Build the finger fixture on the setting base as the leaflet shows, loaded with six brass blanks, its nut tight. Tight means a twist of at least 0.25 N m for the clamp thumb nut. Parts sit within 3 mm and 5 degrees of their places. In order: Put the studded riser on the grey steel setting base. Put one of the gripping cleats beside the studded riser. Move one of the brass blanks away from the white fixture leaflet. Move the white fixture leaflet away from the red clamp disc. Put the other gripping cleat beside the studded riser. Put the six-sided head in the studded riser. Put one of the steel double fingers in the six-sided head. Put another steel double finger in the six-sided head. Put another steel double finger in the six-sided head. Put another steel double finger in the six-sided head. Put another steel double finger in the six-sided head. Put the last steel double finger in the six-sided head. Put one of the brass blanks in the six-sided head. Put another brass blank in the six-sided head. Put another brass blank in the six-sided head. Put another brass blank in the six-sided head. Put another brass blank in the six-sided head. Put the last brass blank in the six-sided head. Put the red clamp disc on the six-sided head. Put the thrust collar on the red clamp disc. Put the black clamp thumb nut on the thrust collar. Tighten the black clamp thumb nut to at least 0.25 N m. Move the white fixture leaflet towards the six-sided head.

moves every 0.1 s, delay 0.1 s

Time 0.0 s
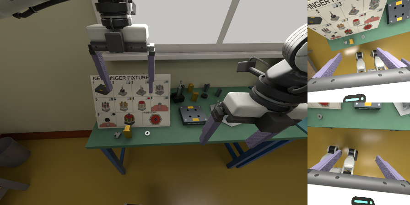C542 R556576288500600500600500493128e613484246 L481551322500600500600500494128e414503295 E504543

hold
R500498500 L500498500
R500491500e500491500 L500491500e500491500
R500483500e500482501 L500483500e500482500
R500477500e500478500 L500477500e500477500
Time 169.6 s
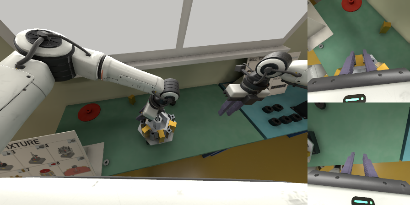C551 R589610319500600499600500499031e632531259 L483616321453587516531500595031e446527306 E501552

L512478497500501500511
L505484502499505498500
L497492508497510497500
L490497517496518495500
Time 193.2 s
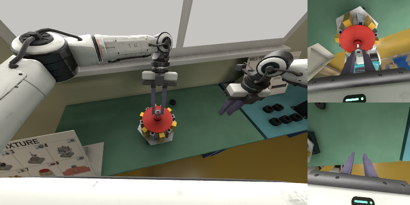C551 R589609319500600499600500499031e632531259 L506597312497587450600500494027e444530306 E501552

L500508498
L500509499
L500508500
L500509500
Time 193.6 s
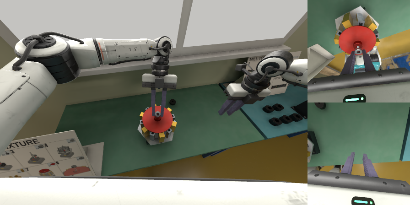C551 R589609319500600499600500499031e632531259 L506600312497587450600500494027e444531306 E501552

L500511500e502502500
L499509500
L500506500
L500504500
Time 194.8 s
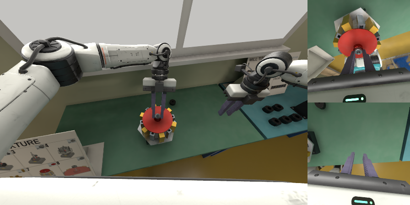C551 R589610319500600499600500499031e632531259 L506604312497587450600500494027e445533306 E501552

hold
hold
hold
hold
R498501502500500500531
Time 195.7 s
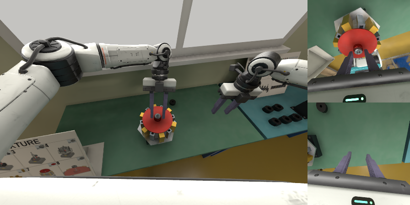C551 R582613326500600499600500495062e627532268 L506604312497587450600500494042e445533307 E501552

R457519538501506500500 L500493505
R453520541501506500500 L498489507
R452521542501506500500 L495488508501500500500
R452521542501507500500 L486490507502500500500
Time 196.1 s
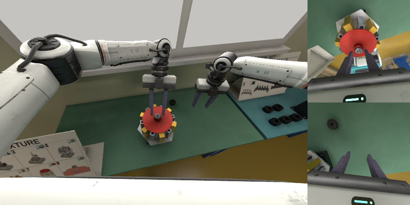C551 R562622343500600499599499486062e609537288 L505600314497587451600500494042e445531306 E501552

R452521542501507500500e443513534 L472494505505500500500
R454521541502506501500 L457497504508499500500
R458520538502506500500 L445497505510499500500
R466518531502505500500 L439497505511499500500
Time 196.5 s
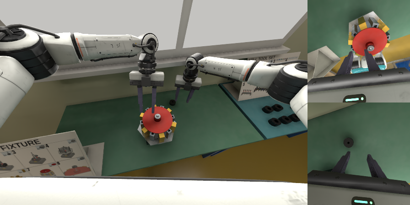C551 R542632360500600499597500476062e582544301 L487599317498592461600500495042e425526304 E501552

R477513521502503500500 L437497505511499500500e438487478
R489509512 L437497505511499500500e442489473
R496505506 L438496505511499500500e445492468
L437496505510499500500e447496463
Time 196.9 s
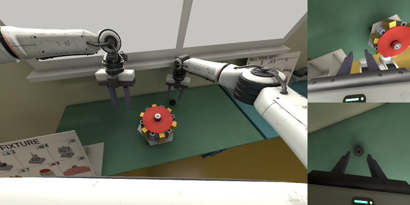C551 R535636366500600500596500474062e570548303 L459597319499598478600500496042e398521292 E501552

L437496506510499500500e452500460
L439496506511499501500e457504458
L445497505510499501500e465506460
L455497504508500500500e474504465
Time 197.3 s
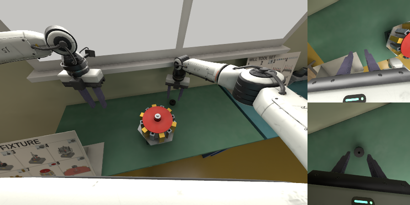C551 R535636367500600500597500474062e570548303 L433595321500600494600500498042e378523274 E501552

L469499502505500500500
L482499501503500501500
L492499501
hold
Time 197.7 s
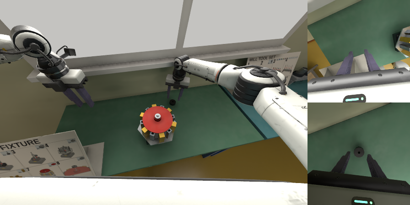C551 R535636367500600500597500474062e570548303 L423595322500600500600500498042e373524266 E501552

hold
hold
R501507500499501500500
R501515499
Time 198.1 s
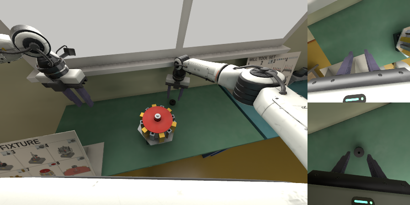C551 R535637367500600500596500473062e569549303 L423595322500600500600500498042e373524266 E501552

R500523499
R500527500500501500500
R500524500
R500518500500500500460
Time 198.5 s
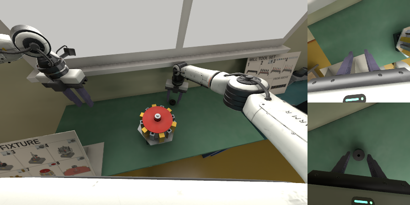C551 R535647366500600499596500472062e564555302 L423595322499600500600501498042e374524266 E501552

R500509500500500500460
R500502500501500500460
R500500500
R500500500500500500460
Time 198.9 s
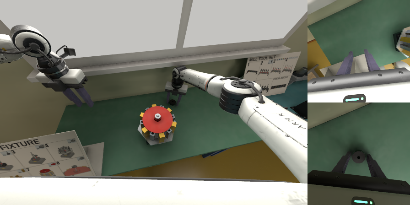C551 R535649366500600500596500472044e563556301 L423595322499600500600501498042e374524266 E501552

R500500500500500500460
R500499500500500500490
R500493499500500500490
R498484496500500500490
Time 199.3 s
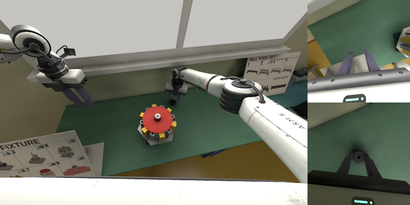C551 R535648366500600500596500472043e564556301 L423595322500600500600500498042e374524266 E501552

R494472489501500500500
R489463479
R485456470500501501500
R482452465
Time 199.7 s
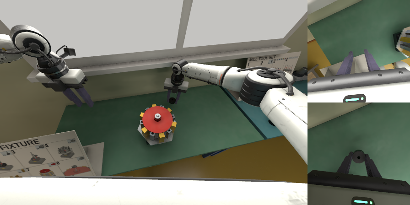C551 R531633358500600502596501472043e578545302 L423595322500600500600500498042e373524266 E501552

R479450463498501500500
R478452461498502500500e510470499
R478456461e505472499
R478461461498501500500e501476499
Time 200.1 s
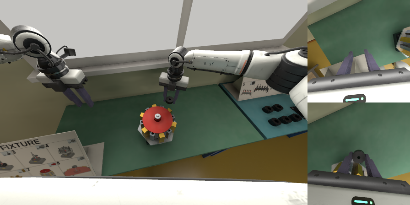C551 R522613341500600502595501470043e585532301 L423595322500600500600500498042e374524266 E501552

R476466458
R474469455498501500500
R474476456
R476483460499501500500
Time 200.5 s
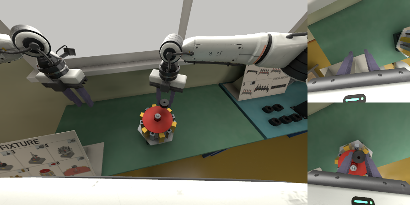C551 R511599323500600500595500469043e583524301 L423595322500600500600500498042e374524266 E501552

R481492471
R488499481
R495501491
hold
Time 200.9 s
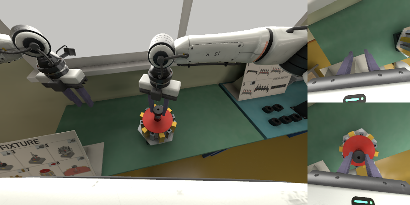C551 R506597313500600500595500468043e580522301 L423595322500600500600500498042e374524266 E501552

hold
R499500500
hold
R500502499
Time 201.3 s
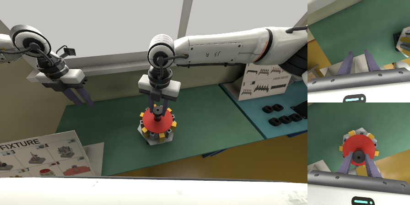C551 R505597313500600500595500468043e579523302 L423595322500600500600500498042e374524266 E501552

R500505499501500499500
R500507499
R500507499
R500505500
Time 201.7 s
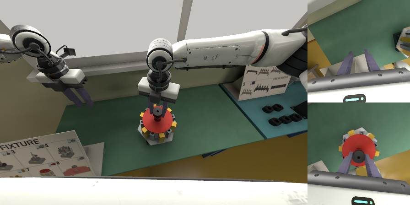C551 R506600313501600500595499468043e579524302 L423595322500600500600500498042e374524266 E501552

R500503501
R500503501
R499502500501500500500
hold
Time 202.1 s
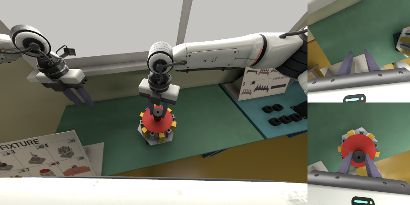C551 R506601313501600500595499468043e579524302 L423595322499600500600501498042e373524266 E501552

hold
R499502500501522500500
R499502500501544500500
R499502500501552500500e496494500
R499502500501553500500
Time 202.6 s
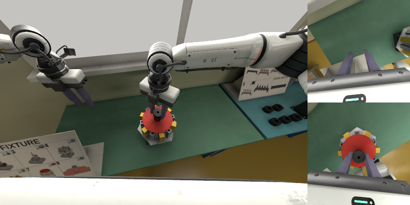C551 R506601313501600500573499432043e579523302 L423595322499600500600501498042e373524266 E501552

R499502500500553500500
R499502500500553500500
R499502500501553500500
R499502500501553500500e499493499
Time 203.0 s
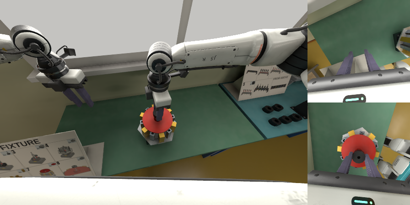C551 R506601313501600500502500400043e578522302 L423595322499600500600501498042e373524266 E501552

R499502499500553500500
R499502499500553500500
R499502499501553500500
R499502499501552500500
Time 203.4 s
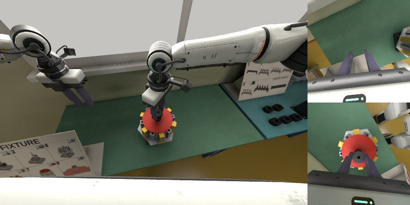C551 R506601313501600499430500429043e578519301 L423595322499600500600501498042e373524266 E501552

R499502499501552500500
R499502499501553500500e498493499
R499502498501553500500
R498502498501553500500
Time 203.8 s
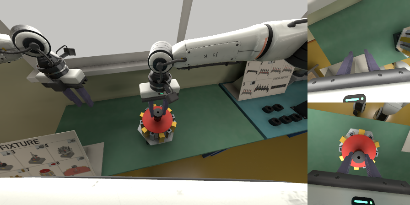C551 R506601314500600499400500500043e578517301 L423595322499600500600501498042e373524266 E501552

R498502498500553500500e498490498
R498502498500553501500
R498502498501553500500
R498502498501551500500
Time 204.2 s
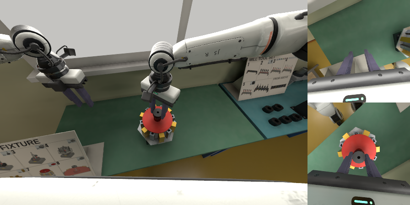C551 R506601313500600500431500572043e577513300 L423595322499600500600501498042e373524266 E501552

R498502499500541501500
R497502499500529501500
R497502499500516501500
R497502499501506501500
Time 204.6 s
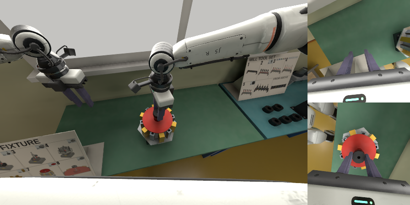C551 R506601313500600500478500598043e576511300 L423595322499600500600501498042e373524266 E501552

hold
hold
R500500500500500500500
hold
hold
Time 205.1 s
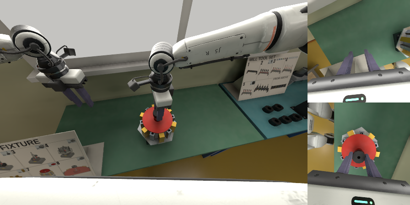C551 R506601313500600500481500598043e577511299 L423595322500600500600500498042e373524266 E501552

hold
R499500500500500500515
hold
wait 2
R500500500
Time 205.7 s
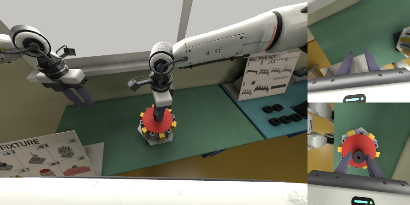C551 R506601313500600500481500598058e577511299 L423595322500600500600500498042e374524266 E501552

hold
R501500500500498500500
R499501500501481500500
R498502499501460500500
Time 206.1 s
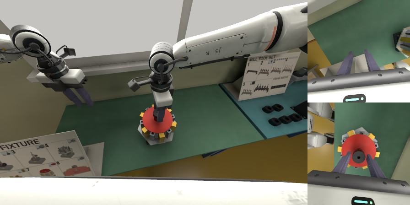C551 R506601313500600501469499595058e577512300 L423595322500600500600500498042e374524266 E501552

R498502499500448500500
R499501500500445500500
R500500500500445500500
R500500500501445499500
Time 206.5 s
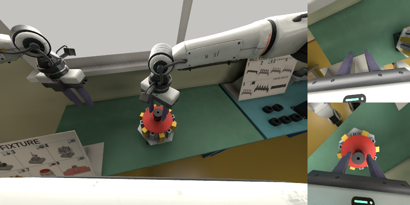C551 R505602313499600500410499543058e578516301 L423595322500600500600500498042e374524266 E501552

R500500500501445500500
R500500499500445500500
R500501500500446500500e499504501
R500501501501446500500
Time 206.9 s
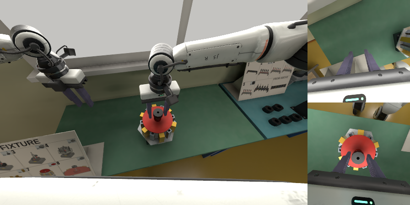C551 R505602313499600500408499461058e578519301 L423595322500600500600500498042e373524266 E501552

R500500500501445500500
R500500500500445499500
R500500500500445499500
R500500500500445500500
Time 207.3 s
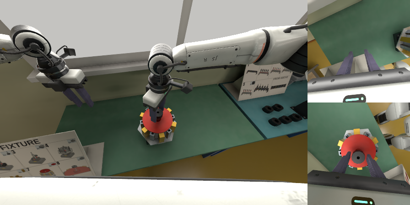C551 R505602313500600500467500406058e579521302 L423595322500600500600500498042e374524266 E501552

R500500500500445500500
R500500500500446500500e500501500
R500500500501446500500
R500500500501445500500
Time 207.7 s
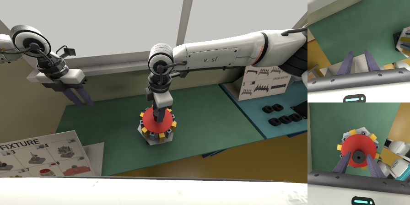C551 R506602313499600500548501412058e579523302 L423595322500600500600500498042e374524266 E501552

R500500500500445499500
R500500500500445499500
R500500500500445500500
R500500500500445500500
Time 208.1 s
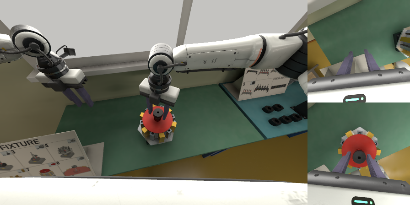C551 R506602313499600500597501477058e580525302 L423595322500600500600500498042e374524266 E501552

R500500500500445499500e500500500
R500500500501446499500
R500500500501455500500
R500500500500467500460
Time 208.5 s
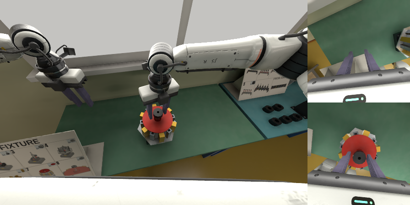C551 R506602313499600501585500552058e580526302 L423594322500600500600500498042e374524266 E501552

R500500500500481500460
R500500500500493500460
R500500500500499500460
R498500499500502500490
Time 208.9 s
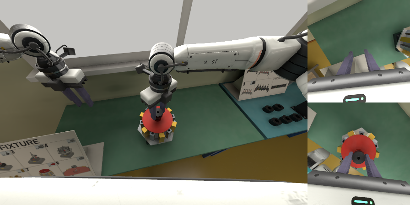C551 R506602313500600501575500566043e580526302 L423594322499600500600500498042e373524266 E501552

R498500499500519500490
R498500499499541501490
R498500499499553501500
R498500499499555501500e498495500
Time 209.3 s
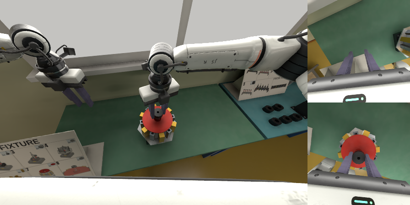C551 R506602313500600501598500522043e580526302 L423594322499600500600501498042e373524266 E501552

R498500499499555501500
R498500499500556501500
R498500499500556501500
R498500499500556502500
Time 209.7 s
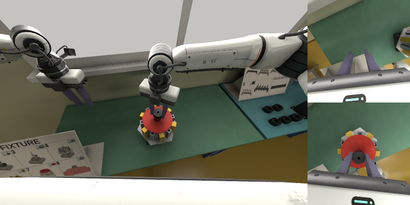C551 R506602313501600500582499442043e579524302 L423595322499600500600501498042e373524266 E501552

R497500499500556502500e501495499
R497500499500556502500
R497500499500556502500
R497500499501555502500
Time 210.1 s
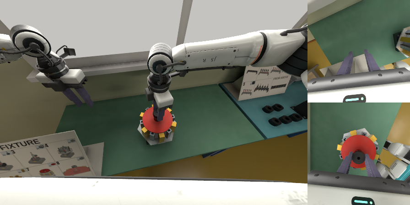C551 R506602313501600500511500401043e578522302 L423595322499600500600501498042e373524266 E501552

R497500499501555502500
R497500499501556502500e500494499
R497500499501556501500
R497500500501556501500
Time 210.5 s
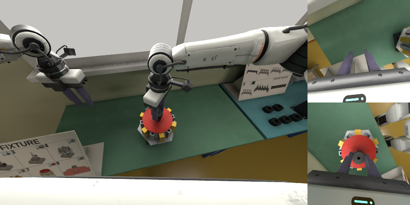C551 R506602313501600499434500425043e578520301 L423595322499600500600501498042e373524266 E501552

R497500500501556501500
R498500500501556501500e499490498
R498500500501555501500
R498500500501555500500
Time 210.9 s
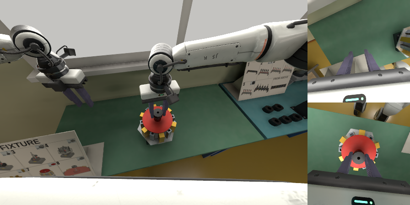C551 R506602313500600499400500499043e578517301 L423595322499600500600501498042e373524266 E501552

R498500500501556500500
R498500500501556500500
R498500500501556500500
R498500500501555500500
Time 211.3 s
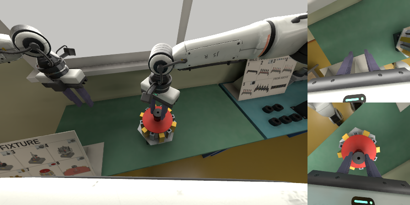C551 R506602313500600500433500574043e577515300 L423595322499600500600501498042e373524266 E501552

R498500499500546500500
R498500499500534500500
R498500499500520500500
R498500499500508500500
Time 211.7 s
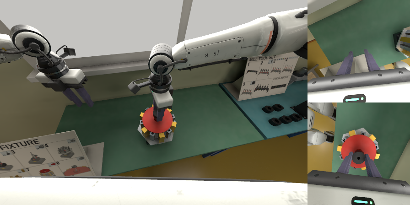C551 R506602313500600500478500598043e577513300 L423595322499600500600501498042e373524266 E501552

hold
hold
R500500500
hold
hold
hold
R499500500500500500515
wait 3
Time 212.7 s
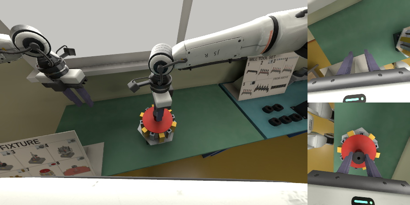C551 R506602313500600500480500598043e577513300 L423595322499600500600501498042e373524266 E501552

hold
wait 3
R500500500
hold
R501500500500495500500
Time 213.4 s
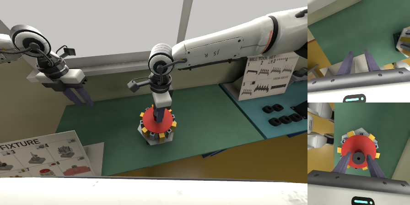C551 R506602313499600500480500598058e577513300 L423595322500600500600500498042e374524266 E501552

R500500500501475500500
R499500499501455499500
R499500499500447499500
R500500500500445500500
